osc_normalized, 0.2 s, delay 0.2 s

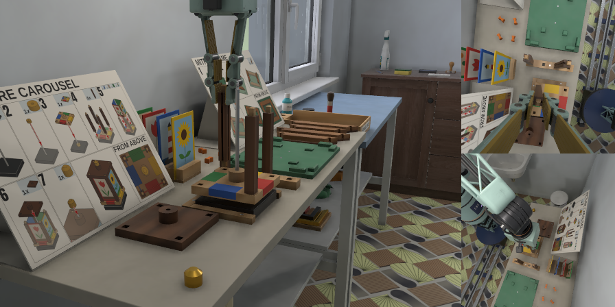R 781 -269 227, 0 0 -100, -100 0 0, 19. Camera 329 661 384, 41 -87 -27, -91 -43 0

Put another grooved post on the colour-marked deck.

[0.000, 0.001, -0.034, 0.000, 0.000, 0.000, 0.90]
